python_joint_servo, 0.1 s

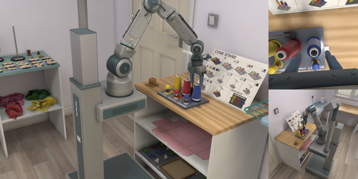R joints -2 27 -33 115 28 40 -49, 485 -190 889, 10 0 -99, -1 -100 0, 64. Torso joints 467. Base. Camera -706 -1329 1524, 50 77 -39, 84 -54 1
arm.servo_j([-0.029, 0.472, -0.580, 2.015, 0.486, 0.691, -0.852])
arm.gripper.move(0.064)
torso.move(0.467)
base.move(0.000, 0.000, 0.000)

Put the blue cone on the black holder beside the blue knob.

arm.servo_j([-0.105, 0.326, -0.650, 2.082, 0.372, 0.744, -0.775])
arm.gripper.move(0.077)
